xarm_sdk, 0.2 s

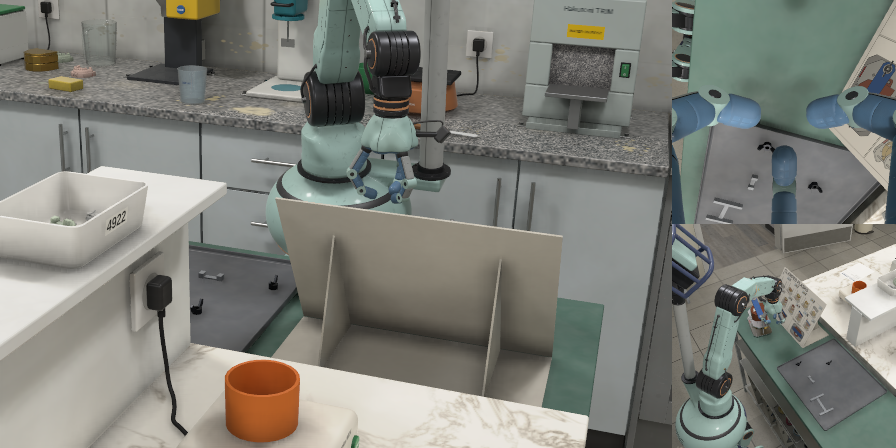R 406 238 194, -1 1 -100, 98 -18 -1, 34, tips 0 -25 133, 21 12 133, -21 13 133. Base. Camera 1974 621 741, -90 -27 -35, -30 95 3
arm.set_servo_cartesian([406.2, 237.6, 193.6, -179.5, -0.6, 79.4])
arm.set_gripper_position(203)
arm.move_thumb(0.0, -25.2, 132.9)
arm.move_index(21.4, 12.3, 133.0)
arm.move_middle(-21.5, 12.7, 132.7)
base.move(0.0, 0.0, 0.0)

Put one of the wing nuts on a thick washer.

arm.set_servo_cartesian([415.4, 186.6, 178.0, -179.9, -0.2, 75.9])
arm.set_gripper_position(211)
arm.move_thumb(0.0, -25.5, 133.1)
arm.move_index(22.4, 13.2, 133.0)
arm.move_middle(-21.6, 12.8, 132.6)
